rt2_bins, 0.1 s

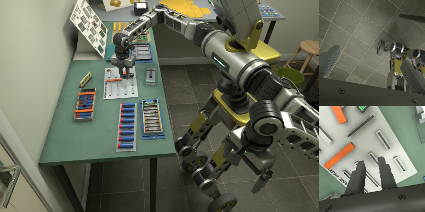R 402 -381 883, -1 0 -100, -78 63 0, 24. L 300 400 1060, 0 0 -100, 6 -100 0, 110. Base. Camera 658 625 1623, -31 -66 -68, -92 40 2

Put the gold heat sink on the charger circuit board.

0 135 106 128 128 127 119 200 128 128 128 128 128 128 0 128 128 128
